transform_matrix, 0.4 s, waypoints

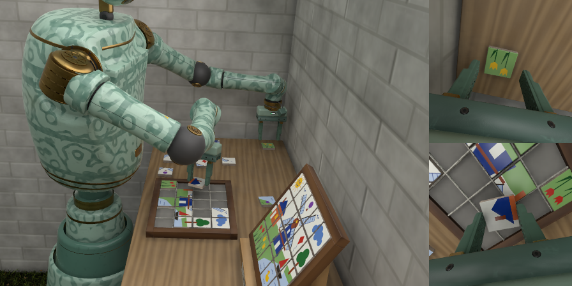R 336 23 844, -3 -12 -99, -98 22 1, 47. L 530 465 827, 0 0 -100, -97 -23 0, 60. Base. Camera 547 -1178 1504, -13 91 -40, 99 16 5
right matrix: -0.217 -0.976 -0.032 0.336 -0.968 0.219 -0.119 0.023 0.123 0.005 -0.992 0.844; gripper: 0.047
left matrix: 0.229 -0.973 -0.001 0.530 -0.973 -0.229 -0.002 0.465 0.002 0.002 -1.000 0.827; gripper: 0.060
base: 0.000 0.000 0.000

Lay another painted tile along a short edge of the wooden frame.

right matrix: 0.163 -0.987 0.013 0.340 -0.980 -0.163 -0.117 0.058 0.118 0.006 -0.993 0.833; gripper: 0.042
left matrix: 0.229 -0.973 -0.001 0.530 -0.973 -0.229 -0.003 0.465 0.002 0.002 -1.000 0.827
